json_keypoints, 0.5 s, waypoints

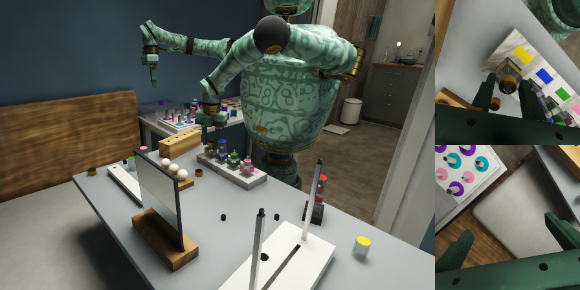R 377 -465 1055, -1 0 -100, 42 91 0, 110. L 368 -68 888, 1 0 -100, -52 86 0, 36. Base. Camera 946 617 1275, -61 -68 -41, -75 66 2
{"right": {"points": [378.0, -465.8, 1175.4, 349.4, -524.3, 1055.4, 404.1, -406.3, 1055.4]}, "left": {"points": [366.9, -68.4, 1007.7, 353.2, -44.4, 887.6, 382.1, -92.2, 887.7]}, "base": [0.0, 0.0, 0.000]}

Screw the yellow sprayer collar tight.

{"right": {"points": [377.9, -465.7, 1175.5, 349.4, -524.2, 1055.6, 404.2, -406.3, 1055.5]}, "left": {"points": [366.6, -68.4, 1008.3, 362.2, -59.6, 888.3, 373.1, -76.4, 888.3]}}
